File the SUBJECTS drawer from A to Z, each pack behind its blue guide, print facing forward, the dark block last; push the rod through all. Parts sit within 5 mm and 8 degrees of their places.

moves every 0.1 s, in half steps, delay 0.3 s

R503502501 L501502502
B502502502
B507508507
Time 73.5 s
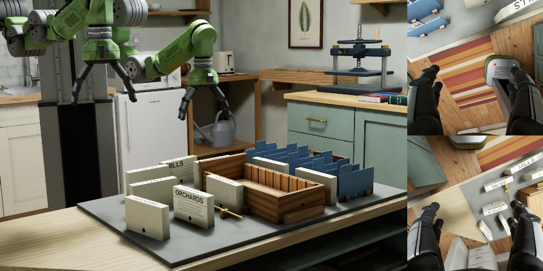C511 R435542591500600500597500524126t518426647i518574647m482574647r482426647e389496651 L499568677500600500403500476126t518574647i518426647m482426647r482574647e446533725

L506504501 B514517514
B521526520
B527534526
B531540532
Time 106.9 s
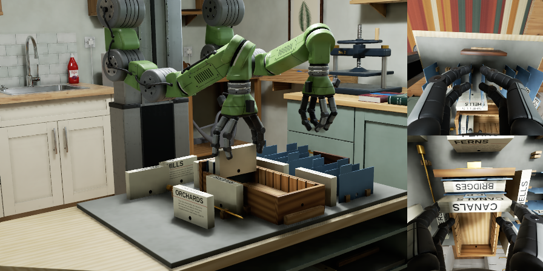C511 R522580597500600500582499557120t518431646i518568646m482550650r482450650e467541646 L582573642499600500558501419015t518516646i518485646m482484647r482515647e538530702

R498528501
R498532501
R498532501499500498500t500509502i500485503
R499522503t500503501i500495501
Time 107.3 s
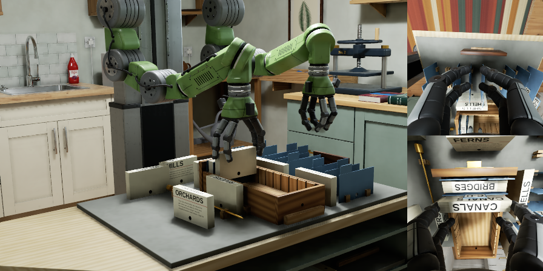C511 R522582597500600500582499557120t518431646i518568646m482550650r482450649e466542646 L582573642499600500558501419015t518516646i518485646m482484647r482515647e538530702

R497512502t500499500i500501500m500501500r500499500
Rt500499500i500501500m500502500r500498500
Rt500498500i500501500m500503500r500497500
R498502501t500498500i500502501m500503501r500497501
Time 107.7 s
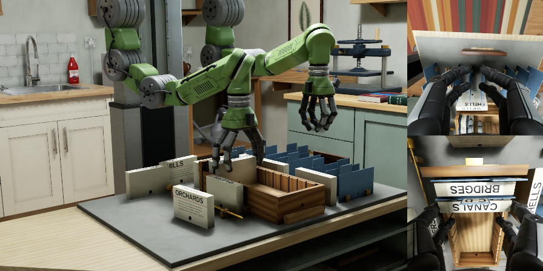C511 R522588597501600500582499557121t518431646i518568646m482550650r482450649e466546647 L582573642499600500558501419015t518516646i518485646m482484647r482515647e538530702

Rt500496499i500505500m500509500r500491500
Rt500496501i500504501m500517499r500483499
R498500501t500497501m500516498r500484498
R498496501t500500501i500499501m500512497r500488497
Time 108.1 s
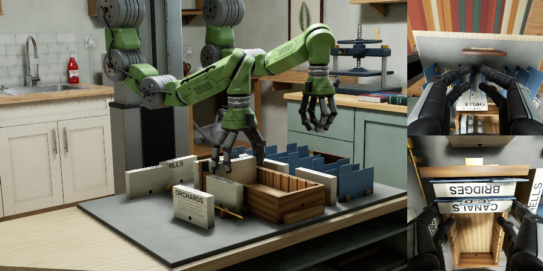C511 R522589597501600500582499557126t518428646i518572646m482554650r482446650e466546647 L582573642499600500558501419015t518516646i518485646m482484647r482515647e538530702

R498490501m500506498r500494498
R499476503
R499466503t500501500m500502499r500498499
R498470501
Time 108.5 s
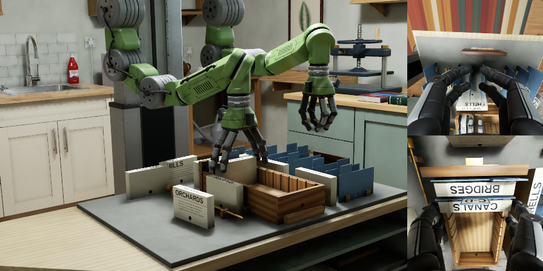C511 R522588597501600500582499557126t518425646i518575646m482571648r482429648e466546647 L582573642499600500558501419015t518516646i518485646m482484647r482515647e538530702

R498482501
R498492501
hold
hold
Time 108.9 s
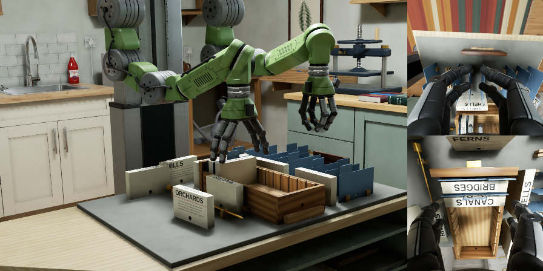C511 R522582597501600500582499557126t518426646i518574647m482573647r482427647e466543647 L582573642499600500558501419015t518516646i518485646m482484647r482515647e538530702

hold
B500496500
B501484500
B502469499
B503459499
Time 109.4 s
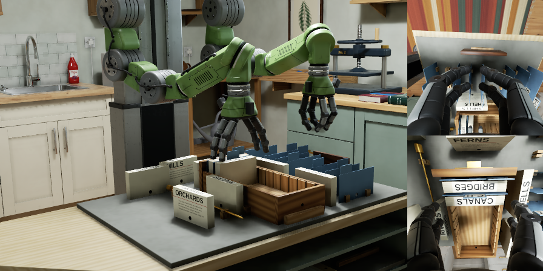C511 R522581597501600500582499557126t518426646i518574647m482573647r482426647e466542646 L582573642499600500558501419015t518516646i518485646m482484647r482515647e537530702

B503455499
B502459499
B501472499
B501489500
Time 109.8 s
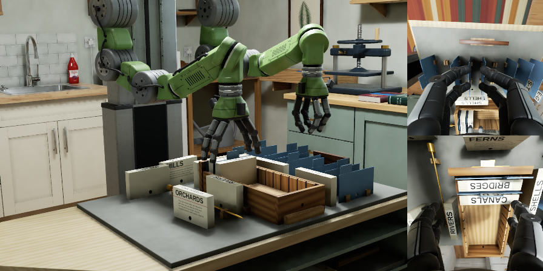C511 R513581591500600500582500557126t518426646i518574647m482574647r482427647e457542639 L574574636499600500558500418015t518516646i518485646m482484647r482515647e529530695

hold
hold
hold
hold
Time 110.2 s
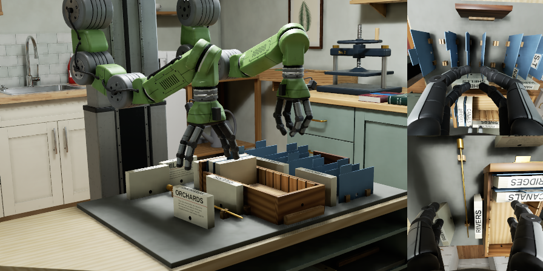C511 R500581580502600501582498557126t518426646i518574647m482574647r482426647e447542631 L561573625500600501558501418015t518516646i518485646m482484647r482515647e519530687

hold
hold
hold
hold
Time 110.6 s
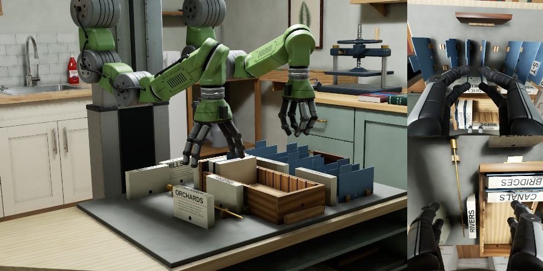C511 R504581583500600500582500557126t518426646i518574647m482574647r482426647e448542632 L565574628499600500558501418015t518516646i518485646m482484647r482515647e520530687

hold
L501502502500498500500
L499502498500496500500
L501502494500488500500
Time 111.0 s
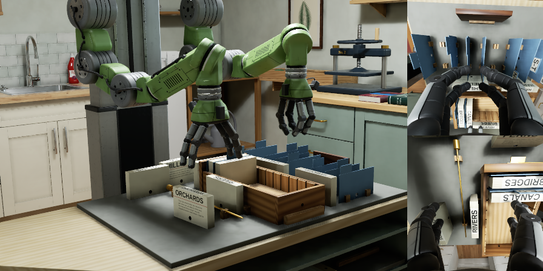C511 R503581582501600500582499557126t518426646i518574647m482574647r482426647e448542632 L563573627499600500558500418015t518516646i518485646m482484647r482515647e519530687

L503502489500478500500
L507502481501464502500
L513506475501450502500
L518508465501432502500
